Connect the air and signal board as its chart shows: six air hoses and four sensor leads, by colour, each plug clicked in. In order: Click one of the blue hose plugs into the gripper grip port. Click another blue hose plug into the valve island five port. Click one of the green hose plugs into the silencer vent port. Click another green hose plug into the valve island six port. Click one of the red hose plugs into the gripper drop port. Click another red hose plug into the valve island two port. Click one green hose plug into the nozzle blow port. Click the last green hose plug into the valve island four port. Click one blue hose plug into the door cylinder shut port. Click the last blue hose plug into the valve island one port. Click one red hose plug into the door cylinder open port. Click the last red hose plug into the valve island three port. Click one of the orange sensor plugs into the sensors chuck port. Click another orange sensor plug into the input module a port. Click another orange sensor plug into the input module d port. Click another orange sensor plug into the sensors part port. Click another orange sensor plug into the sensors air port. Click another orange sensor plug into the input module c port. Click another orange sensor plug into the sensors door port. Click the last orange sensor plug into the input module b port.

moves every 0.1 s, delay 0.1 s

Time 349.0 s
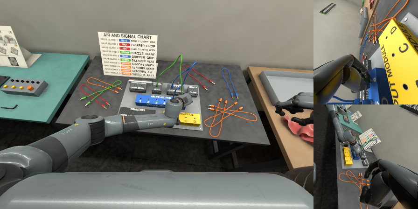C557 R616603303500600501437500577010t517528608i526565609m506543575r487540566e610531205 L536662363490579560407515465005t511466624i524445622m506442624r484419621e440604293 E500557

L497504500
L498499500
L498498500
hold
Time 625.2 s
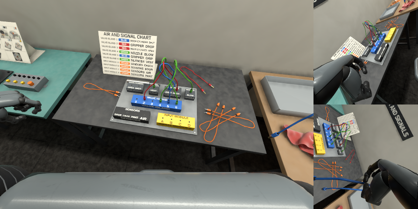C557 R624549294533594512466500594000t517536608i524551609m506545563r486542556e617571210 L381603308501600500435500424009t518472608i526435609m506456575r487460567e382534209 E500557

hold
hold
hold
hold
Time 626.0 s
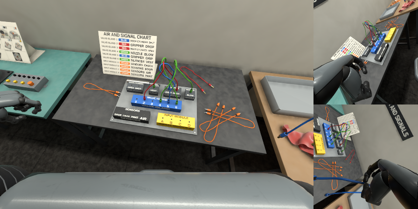C557 R624549294533594512466500594000t517536608i524551609m506545563r486542556e617571210 L381603308501600500435500424009t518472608i526435609m506456575r487460567e382534209 E500557

hold
hold
hold
hold
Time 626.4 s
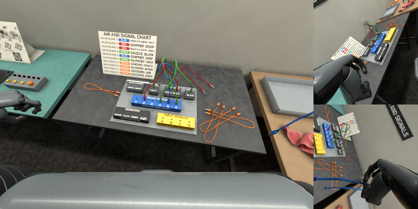C557 R624549294533594512466500594000t517536608i524551609m506545563r486542556e617571210 L381603308501600500435500424009t518472608i526435609m506456575r487460567e382534209 E500557

hold
hold
hold
hold
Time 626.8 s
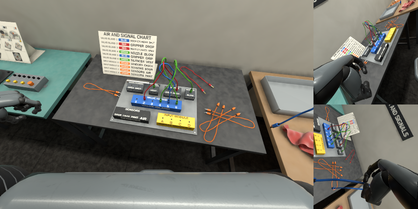C557 R624549294533594512466500594000t517536608i524551609m506545563r486542556e617571210 L381603308501600500435500424009t518472608i526435609m506456575r487460567e382534209 E500557

hold
hold
hold
hold
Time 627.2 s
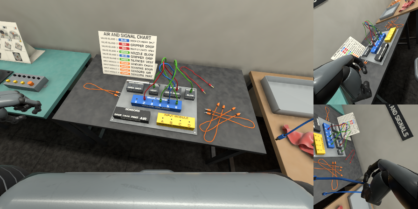C557 R624549294533594512466500594000t517536608i524551609m506545563r486542556e617571210 L381603308501600500435500424009t518472608i526435609m506456575r487460567e382534209 E500557

hold
hold
hold
hold
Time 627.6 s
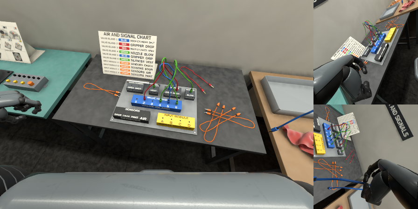C557 R624549294533594512466500594000t517536608i524551609m506545563r486542556e617571210 L381603308501600500435500424009t518472608i526435609m506456575r487460567e382534209 E500557

hold
hold
hold
hold
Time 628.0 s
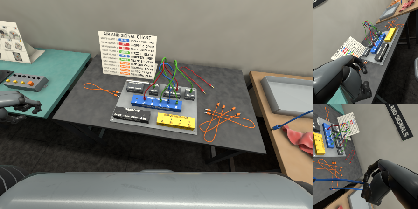C557 R624549294533594512466500594000t517536608i524551609m506545563r486542556e617571210 L381603308501600500435500424009t518472608i526435609m506456575r487460567e382534209 E500557

hold
hold
hold
hold
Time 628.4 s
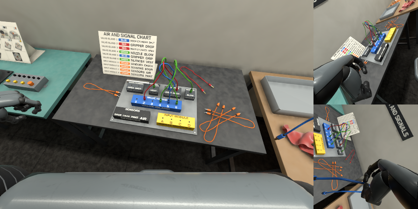C557 R624549294533594512466500594000t517536608i524551609m506545563r486542556e617571210 L381603308501600500435500424009t518472608i526435609m506456575r487460567e382534209 E500557

hold
hold
hold
hold
